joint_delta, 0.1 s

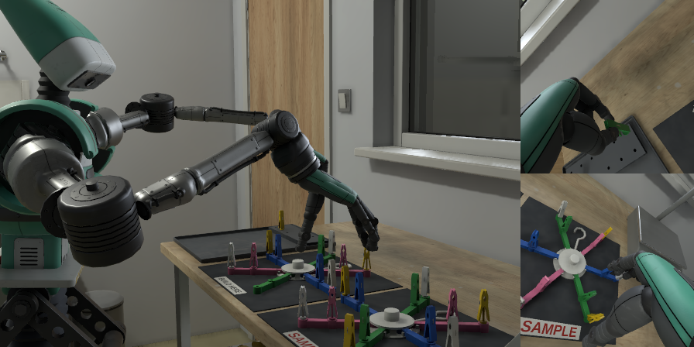R joints 61 65 -45 111 -120 79 -142, 524 -285 186, 0 0 -100, 100 0 0, 96, tips 15 -12 123, 21 106 124, 4 106 125, -13 107 122, -28 104 102. L joints 113 52 -117 70 87 -49 30, 655 387 173, 1 0 -100, -99 -15 -1, 0, tips 15 -35 124, 16 -56 125, 6 -45 63, -10 -42 56, -22 -42 51. Torso joints 302. Base. Camera 248 -1278 441, 15 98 -13, 99 -15 -2

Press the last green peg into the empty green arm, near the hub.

R503500501500501503499500 L535535492624482500509501t504472487i506529485m500500499r500499499l501500500 T498 B500500500
